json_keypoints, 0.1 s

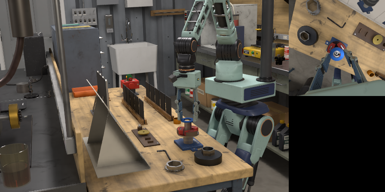R 444 220 966, 1 0 -100, 47 -88 0, 54. Base. Camera 1286 1398 1419, -47 -85 -24, -87 49 -5
{"arm": {"points": [443.4, 219.9, 1086.1, 426.8, 253.0, 966.1, 461.6, 187.6, 966.1]}, "base": [0.0, 0.0, 0.000]}

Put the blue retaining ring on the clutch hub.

{"arm": {"points": [442.7, 221.1, 1081.1, 429.3, 249.8, 960.9, 459.6, 192.7, 961.3]}, "base": [-0.1, 0.2, 0.000]}
